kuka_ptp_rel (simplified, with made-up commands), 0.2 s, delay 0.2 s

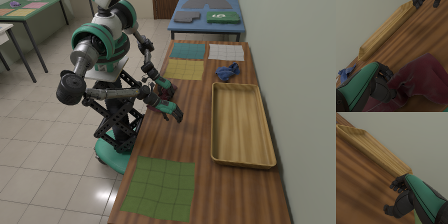R joints 28 86 -58 129 9 -43 81, 424 -291 867, 21 1 -98, 98 1 21, 49, tips 15 15 124, 21 79 126, 4 79 126, -13 80 122, -27 82 109. L joints 25 26 -72 119 -8 -84 66, 333 -25 798, 4 0 -100, -99 17 -4, 27, tips 16 -30 123, 21 -70 125, 4 -74 125, -12 -70 122, -28 -73 109. Torso joints 295. Base. Camera 566 -1150 1680, -14 74 -66, 99 16 -3

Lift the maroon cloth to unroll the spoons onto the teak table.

R: GRIP(49.1)
L: GRIP(0.0)
L: SET_thumb({thumb_x 0.3, thumb_y -1.5, thumb_z 0.3})
L: SET_index({index_x 0.1, index_y 2.2, index_z -0.1})
L: SET_middle({middle_x 0.0, middle_y 2.1, middle_z 0.3})
L: SET_ring({ring_x 0.0, ring_y 1.8, ring_z 0.1})
L: SET_little({little_x -0.1, little_y 2.9, little_z 0.0})
